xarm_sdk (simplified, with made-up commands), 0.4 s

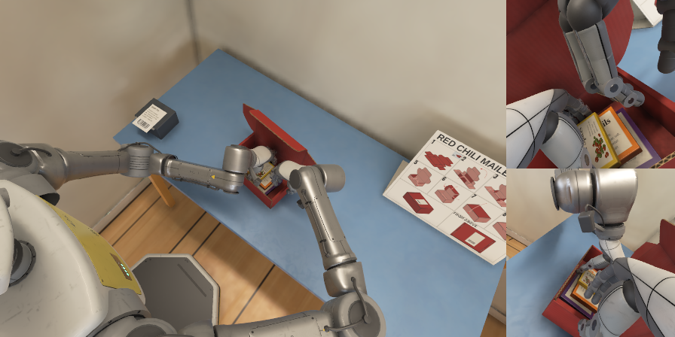R 621 -114 917, 0 0 -100, 0 100 0, 32, tips 15 26 134, 24 75 135, 6 75 135, -12 75 132. L 640 -4 854, 0 0 -100, -100 1 0, 98, tips 9 6 134, 25 -108 136, 6 -108 135, -11 -109 131. Base. Camera 246 -297 1828, 34 29 -89, 70 -71 3
right.set_servo_cartesian([620.8, -113.8, 917.3, 180.0, 0.1, -179.8])
right.set_gripper_position(265)
right.move_thumb(14.6, 26.3, 133.7)
right.move_index(24.4, 75.0, 135.1)
right.move_middle(6.4, 74.7, 135.4)
right.move_ring(-11.6, 75.2, 131.6)
left.set_servo_cartesian([639.6, -3.5, 853.8, 180.0, -0.2, -90.6])
left.set_gripper_position(802)
left.move_thumb(9.4, 5.8, 133.9)
left.move_index(24.9, -108.0, 135.7)
left.move_middle(6.4, -108.4, 135.3)
left.move_ring(-11.2, -109.4, 131.1)
base.move(0.0, 0.0, 0.0)

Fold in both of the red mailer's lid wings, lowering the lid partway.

right.set_gripper_position(270)
right.move_thumb(14.2, 25.6, 134.5)
right.move_index(25.0, 75.5, 135.6)
right.move_middle(6.5, 74.9, 135.5)
left.set_servo_cartesian([639.4, -2.9, 876.5, 180.0, -0.2, -90.6])
left.set_gripper_position(801)
left.move_thumb(9.5, 5.8, 133.9)
left.move_index(24.4, -108.2, 135.7)
left.move_middle(6.4, -108.2, 135.3)
left.move_ring(-11.1, -109.7, 131.0)
